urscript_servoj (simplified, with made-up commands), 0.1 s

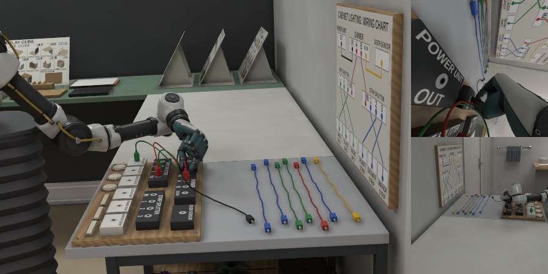R joints 35 -7 59 -66 -99 26, 485 -327 880, -61 -52 -60, 66 -75 -2, 0, tips 13 37 124, 16 58 126, 6 45 63, -10 43 56, -22 42 51. Torso joints 346. Base. Camera -210 -1708 1363, 46 85 -25, 87 -49 -6
servoj([0.6146, -0.1164, 1.0247, -1.1606, -1.7331, 0.4588])
rq_move(255)
set_thumb([0.013, 0.037, 0.124])
set_index([0.016, 0.058, 0.126])
set_middle([0.006, 0.045, 0.063])
set_ring([-0.010, 0.043, 0.056])
set_little([-0.022, 0.042, 0.051])
set_torso([0.346])
set_base([0.000, 0.000, 0.0000])

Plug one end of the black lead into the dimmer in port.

servoj([0.6010, -0.1173, 1.0130, -1.1483, -1.7270, 0.4743])
set_thumb([0.019, 0.065, 0.110])
set_index([0.022, 0.024, 0.109])
set_base([0.000, 0.000, 0.0003])
